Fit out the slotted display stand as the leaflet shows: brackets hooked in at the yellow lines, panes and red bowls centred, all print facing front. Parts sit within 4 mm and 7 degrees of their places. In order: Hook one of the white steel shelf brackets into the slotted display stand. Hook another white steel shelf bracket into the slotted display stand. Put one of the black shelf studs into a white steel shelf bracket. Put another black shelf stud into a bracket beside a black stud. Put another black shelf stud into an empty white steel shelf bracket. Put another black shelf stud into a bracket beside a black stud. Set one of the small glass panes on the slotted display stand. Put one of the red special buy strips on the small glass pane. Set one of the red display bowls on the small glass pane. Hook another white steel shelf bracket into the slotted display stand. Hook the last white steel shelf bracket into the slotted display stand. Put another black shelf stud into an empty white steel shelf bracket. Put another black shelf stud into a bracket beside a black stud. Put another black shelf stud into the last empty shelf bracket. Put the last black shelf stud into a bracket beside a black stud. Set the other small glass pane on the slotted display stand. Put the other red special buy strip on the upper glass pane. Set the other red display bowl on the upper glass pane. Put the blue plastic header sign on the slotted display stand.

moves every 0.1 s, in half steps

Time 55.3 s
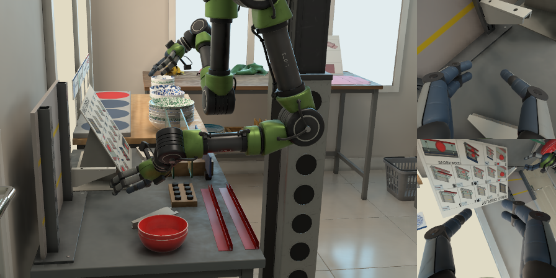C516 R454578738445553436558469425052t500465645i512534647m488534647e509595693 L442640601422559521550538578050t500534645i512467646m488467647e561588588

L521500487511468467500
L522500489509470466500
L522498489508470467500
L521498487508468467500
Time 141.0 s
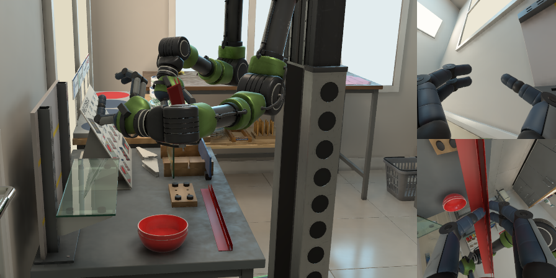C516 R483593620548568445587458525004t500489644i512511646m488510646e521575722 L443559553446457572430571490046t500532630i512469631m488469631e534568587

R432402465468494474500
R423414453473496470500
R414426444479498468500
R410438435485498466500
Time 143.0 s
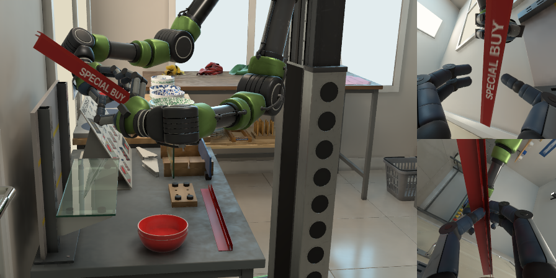C516 R446565572576513437545418536004t500489644i512511646m488510646e473548675 L443559553446457572430571490046t500532630i512469631m488469631e534568587

L501496504
L491494514500500497500
L478490524
L469488533502500496500
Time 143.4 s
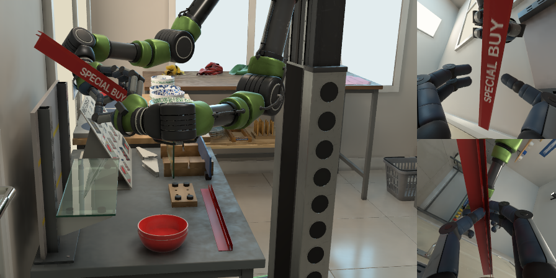C516 R446565572576514437545418536004t500489644i512511646m488510646e473548675 L441558556446457572431572490046t500532630i512469631m488469631e534568588

L469488533
L473490530
L478490524t500495500i500504500m500505500
L489492518i500505500
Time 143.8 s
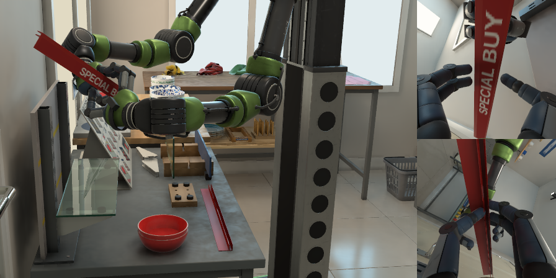C516 R446565573576513437545418536004t500489644i512511646m488510646e473548675 L436557560445457572432572491042t500530630i512471631m488471631e532569589

L498492511t500495500i500505500m500505500
L503492508t500495500i500505500m500505500
L505490506t500495500i500505500m500505500
L505490506t500495500i500505500m500505500
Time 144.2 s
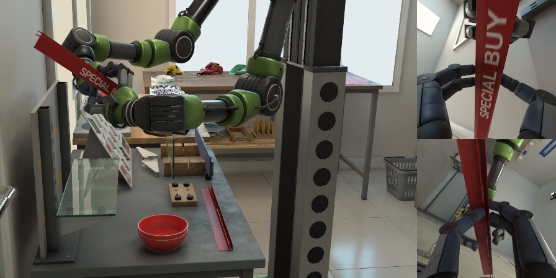C516 R446565572576514437545418536004t500489644i512511646m488510646e473548675 L436555561445457572432572491030t500524630i512477631m488477631e533569590

L506490505t500495500i500505500m500505500
L506490505t500495500i500505500m500505500
L506492505t500495500i500505500m500505500
L504494505t500495500i500505500m500505500
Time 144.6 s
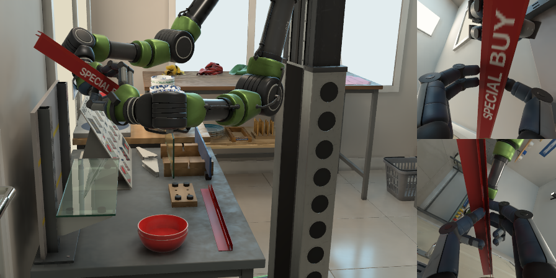C516 R446565572576513437545418536004t500489644i512511646m488510646e473548675 L436554561445457572432572491018t500518630i512482631m488483631e533569591

Lt500495500i500505500m500505500
Lt500495500i500505500m500505500
Lt500495500i500505500m500505500
Lt500495500i500505500m500505500
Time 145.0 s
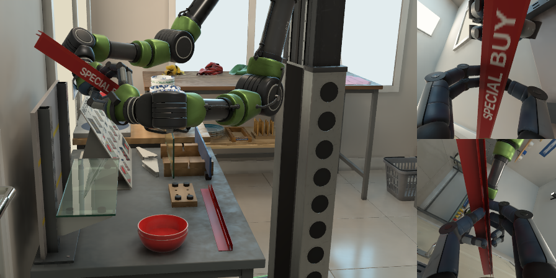C516 R446565572576513437545418536004t500489644i512511646m488510646e473548675 L436554561445457572432572491008t500513630i512488631m488488631e533569591

Lt500500499i500503500m500501500
Rt500516493i500483492 Lt500496497i500503498m500503498
Rt500512495i500487494m500489495 Lt500492494i500505496m500506496
Rt500504498i500496498m500496498 Lt500489493i500507495m500508495
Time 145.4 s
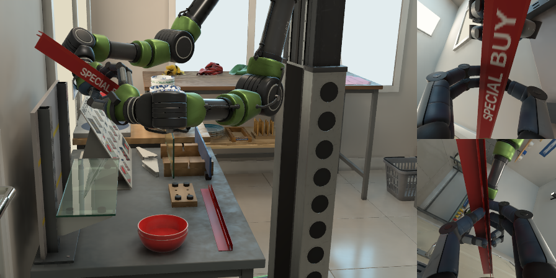C516 R446565572576514437545418536004t500489644i512511646m488510646e473548675 L436554561445457572432572491006t500512629i512489630m488489630e533569591

Rt500499500i500501500m500501500
Rt500498500i500502500m500502500
Rt500497500i500503500m500503500
Rt500496500i500504500m500504500
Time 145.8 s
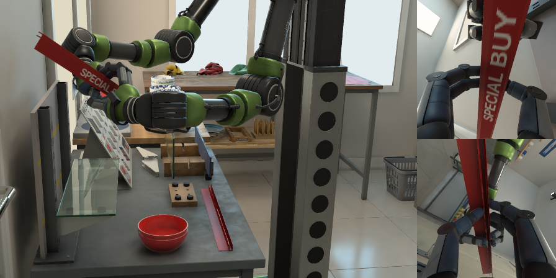C516 R446565572576514437545418537010t500486644i512513646m488513646e473548675 L436554561445457572432572491005t500511628i512489630m488489630e533569591

Rt500491500i500507500m500508500
Rt500493501i500507500
hold
hold
R499498506
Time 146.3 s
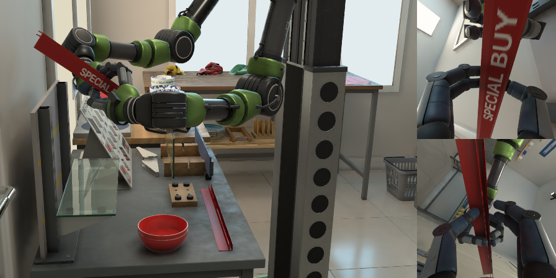C516 R446565572576513437545418537025t500479645i512521646m488520646e473548675 L436554561445457572432572491005t500511628i512489630m488489630e533569591

R485496516 L502496503
R469492533
R454490552
R449488570500502503500
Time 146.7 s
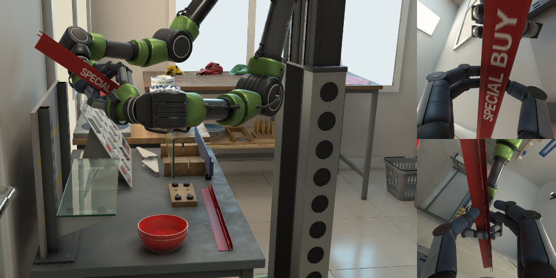C516 R441564577576513437545418537025t500478645i512521646m488520646e471548677 L437554561445457572432572491005t500511628i512489630m488489630e533569591

R459490590502508506500
R476494609503512508500 L502502506
R494498624503516510500 L507518512504494499500
R505498631504518512500 L513540521509488498500
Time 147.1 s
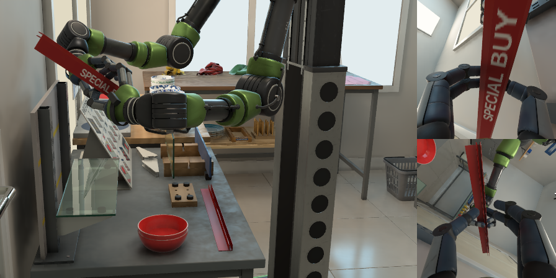C516 R435563594571518432551420532025t500478645i512521646m488520646e474555688 L436555562445457571432572491005t500511628i512489630m488489630e534570592

R511498633504520512500 L518570534515480497500
R514496634504520512500 L521594542519474496500
R514498634504520512500 L524610549522468496500
R516498633504520512500 L528616551524466495500
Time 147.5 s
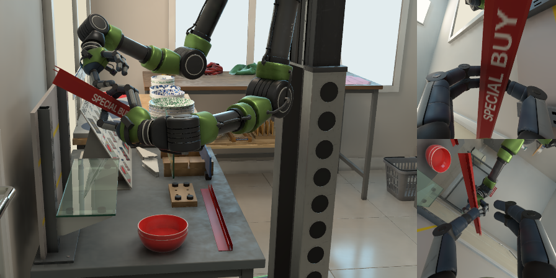C516 R436563617560525424561424523025t500478645i512521646m488520646e485566702 L439570568434451557435575489005t500511628i512489630m488489630e543573603

R517498634504520512500 L529618553525466494500
R519496633504522512500 L529618553524464492500
R520496632505522514500 L529616553526464491500
R519496630505522514500 L530614555524464489500
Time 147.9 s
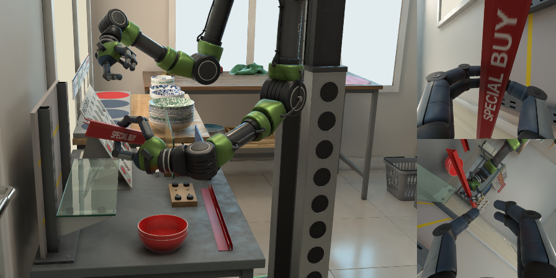C516 R439563640546531417569428511025t500478645i512521646m488520646e498572713 L444590576423447534440579488005t500511628i512489630m488489630e554575617

R519496630507522512500 L531614552525466487500
R522496631507522512500 L530614550524466485500
R522496631507522512500 L524612547525468484500
R523496629507524512500 L518610544526470481500
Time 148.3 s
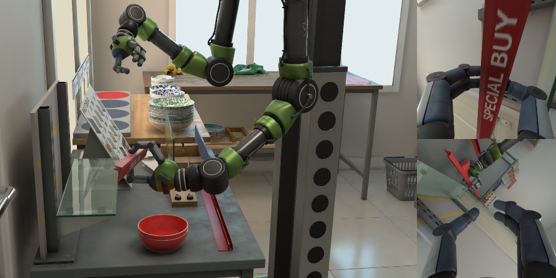C516 R441562663531538413575434498025t500478645i512521646m488520646e511574720 L448611585414450509449585489005t500511628i512489630m488489630e562574623

R522496628507524512500 L508602538525474479500
R522496628508524514500 L500590530522478479500
R523494629508524514500 L486564518515484484500
R525494628508526514500 L476540508510490490500
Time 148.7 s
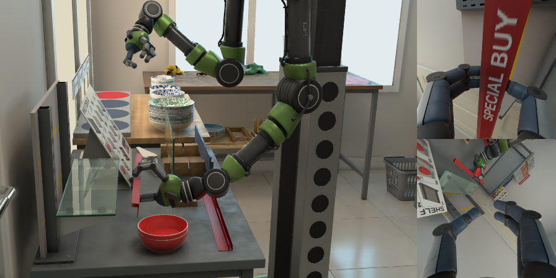C516 R444562683516543411579440486025t500478645i512521646m488520646e521575721 L449626590409459492459591493005t500511628i512489630m488489630e564574620

R525496628508526514500 L468518501
R525496628508526514500 L472508499
R525496628508526514500 L479500498
R525496628509526513500
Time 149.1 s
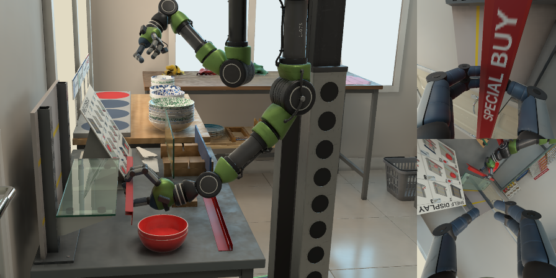C516 R448561708495548412580449468025t500478645i512521646m488520646e526574717 L443630590408462488462592495005t500511628i512489630m488489630e559574618

R528496629509526513500
R528496629511526514500
R529494627511528514500
R529494627511528514500
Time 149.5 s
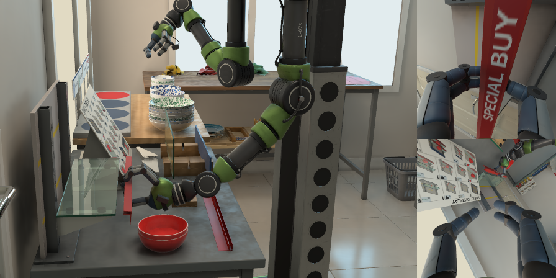C516 R452560731477551417577458452025t500478645i512521646m488520646e524574716 L443630590408462488462592495005t500511628i512489630m488489630e559574618

R533492625511528514500
R532494618511526514500
R527494597508522511500
R519496573507516510500
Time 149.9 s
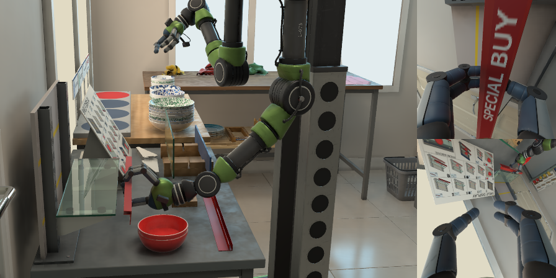C516 R457559752460553426571467438025t500478645i512521646m488520646e521575719 L443630590408462488462592495005t500511628i512489630m488489630e559574618

R511496542504510505500
R506498518
hold
hold
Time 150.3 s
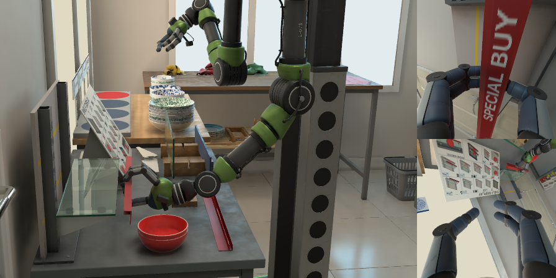C516 R458559757455554428569470434025t500478645i512521646m488520646e520575721 L443630590408462488462592495005t500511628i512489630m488489630e559574618

hold
hold
L503500498
R503500498 L502500496
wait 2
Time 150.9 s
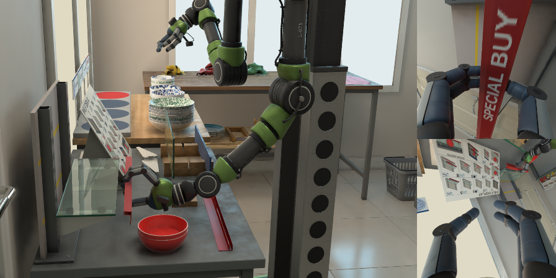C516 R458559757455554428569469434025t500478645i512521646m488520646e520575721 L443630589408462488462592495005t500511628i512489630m488489630e558575618

hold
hold
R503498500 L496502498502500496500
L489504496502500493500
L481502494
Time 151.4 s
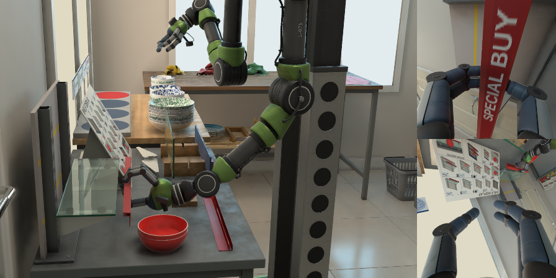C516 R458559757455554428569470434025t500478645i512521646m488520646e520575721 L442630589408464488464593496005t500511628i512489630m488489630e558575618

L479500495499500496500t500491496i500507497
L478500497500500497500
L479500498
L480498497
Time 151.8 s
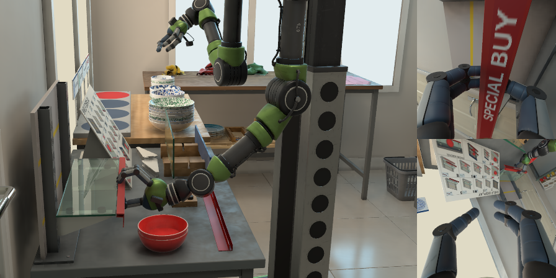C516 R458559757455554428569470434025t500478645i512521646m488520646e520575721 L438631588407465488465594496005t500511629i512489630m488489630e555575616

L483498497
L483498497
L483498497
hold
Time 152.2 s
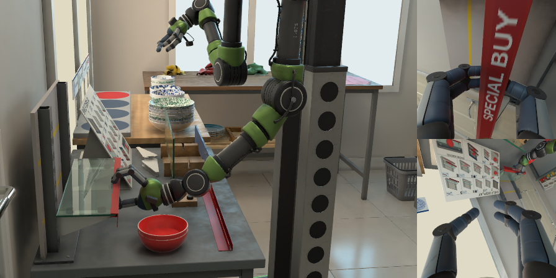C516 R458559757455554428569470434025t500478645i512521646m488520646e520575721 L435631588407465488466594496005t500511629i512489630m488489630e552575615

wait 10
Lt500495497i500504498m500505498
Lt500499500i500501500m500501500
Lt500501500i500499500m500499500
Lt500502500i500498500m500497500
Lt500503500i500496500m500496500
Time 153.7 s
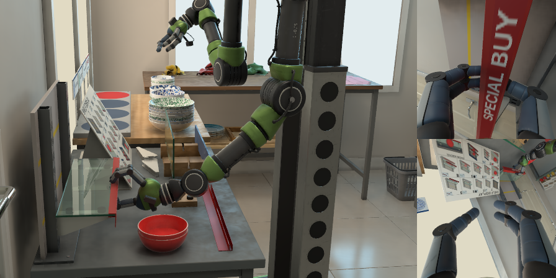C516 R458559757455554428569470434025t500478645i512521646m488520646e520575721 L434631588407465488466594496008t500513630i512488630m488488630e552575615

Lt500507500i500494500m500494500
Lt500512500i500490500m500491500
Lt500509500i500492500
Lt500505500m500495500
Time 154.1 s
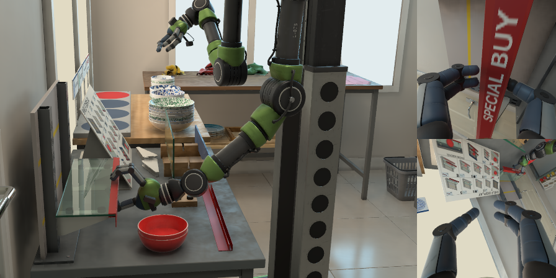C516 R458559757455554428569469434025t500478645i512521646m488520646e520575721 L434631588407465488466594496027t500523630i512479630m488479630e552575615

Lt500501500
L502500499t500505500i500494500m500493500
L503504500t500508500i500492500m500491500
L504508499m500493500
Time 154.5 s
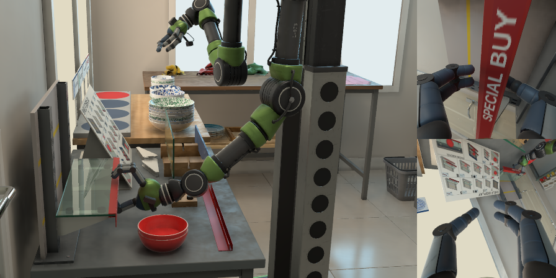C516 R458559757455554428569469434025t500478645i512521646m488520646e520575721 L434631588407465488466594496041t500530630i512472631m488471631e552575615

L504510499
L503510498i500498500
L503510498502500499500
L510510500
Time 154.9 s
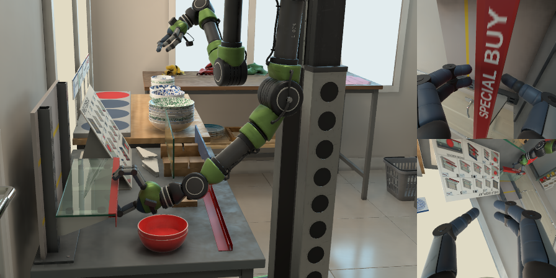C516 R458559757455554428569469434025t500478645i512521646m488520646e520575721 L434633587407466488466594496046t500532630i512469631m488469631e550575615

L524508502
L542504504t500506507i500493507m500493507
L556498506499502498500t500513515i500486516m500485516
L564494505495504496500t500519514i500479514m500479514
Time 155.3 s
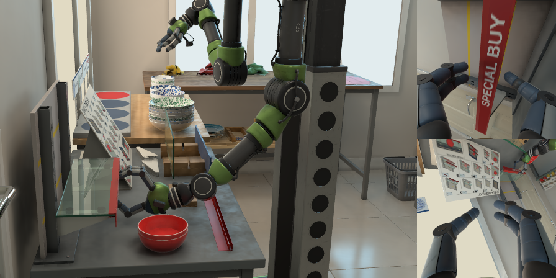C516 R458559757455554428569469434025t500478645i512521646m488520646e520575721 L441634588406467488467594496067t500542641i512458642m488458642e555575616

L561490502490508493500t500525508i500480508m500480508
L553488498484512489500t500527503i500477503m500477503
L542486494483516483500t500519501i500482501m500482501
L534484489479518478500
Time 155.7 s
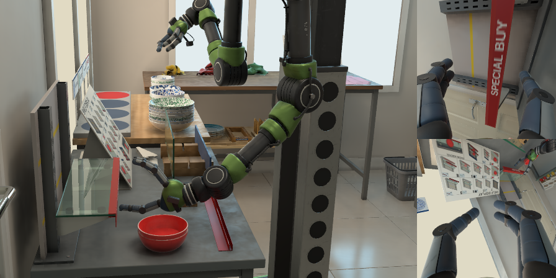C516 R458559757455554428569470434025t500478645i512521646m488520646e520575721 L450632588404474498474596490122t500571646i512432647m488432647e565574622

L531482487478520474500t500506499i500492499m500493499
L528480484477522469500
L526480481478520467500i500497500
L521480477478520464500t500501500
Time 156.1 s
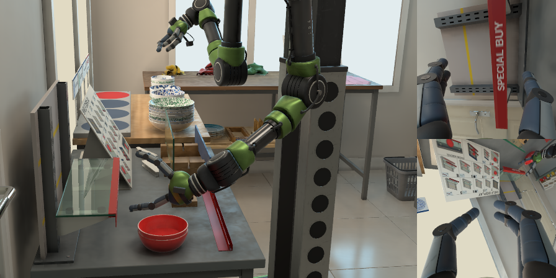C516 R458559757455554428569470434025t500478645i512521646m488520646e520575721 L455629586401492513490597479126t500575645i512426646m488427646e569572628

L518480477479518461500m500499500
L517482475480516460500
L517486473480514460500
L517490470480514460500
